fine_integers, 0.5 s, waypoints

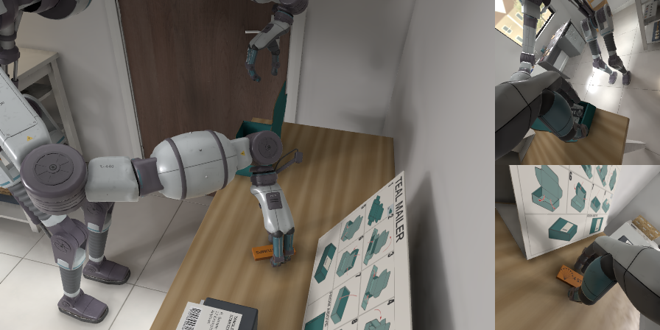R 846 -241 821, -1 0 -100, 46 -89 0, 49, tips 21 23 153, 30 93 155, 6 93 154. L 678 335 1014, 13 -11 -98, 67 75 1, 56, tips 21 -20 153, 30 -96 155, 6 -97 155. Base. Camera 938 -922 1593, -19 77 -60, 97 25 2
84597,-24125,82146,-30520,-7395,114,4943,2132,2324,15320,2992,9294,15478,573,9320,15442,67761,33470,101385,10620,27786,-832,5636,2137,-1970,15315,2974,-9631,15451,611,-9660,15463,0,0,0

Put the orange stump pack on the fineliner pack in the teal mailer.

84500,-24122,81446,-30523,-7412,96,3822,2147,2954,15312,2987,8788,15460,573,8820,15442,67725,33520,101334,10565,27864,-771,5657,2137,-1926,15309,2975,-9637,15498,612,-9629,15511,-15,3,0
